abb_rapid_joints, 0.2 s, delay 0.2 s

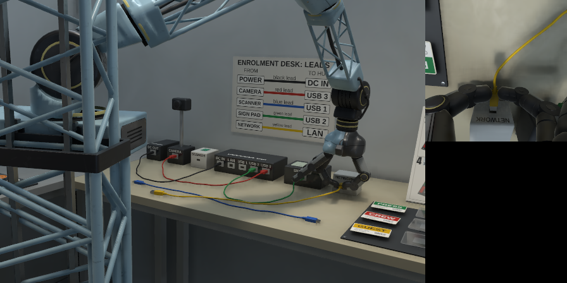R joints 70 58 28 88 -31 41 -104, 544 -574 33, 6 3 -100, 27 96 5, 8, tips 0 -19 157, 30 126 156, 0 12 159, -30 126 155. Torso joints 548. Camera -802 -481 419, 96 21 -19, 21 -98 2
MoveAbsJ [69.8,57.9,28.1,87.9,-30.6,41.2,-104.4], vmax, fine, tool0;
g_MoveTo 7.7;
Set_thumb [0.0,-18.6,156.5];
Set_index [30.3,125.6,156.2];
Set_middle [0.0,12.5,159.2];
Set_ring [-30.3,126.2,155.2];
Set_torso [547.6];

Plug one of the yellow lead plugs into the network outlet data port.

MoveAbsJ [69.1,58.7,28.1,86.4,-30.5,41.7,-104.4], vmax, fine, tool0;
g_MoveTo 0.0;
Set_thumb [0.0,-2.2,147.1];
Set_index [30.3,127.0,155.5];
Set_middle [0.0,-14.2,140.1];
Set_ring [-30.3,126.3,155.1];
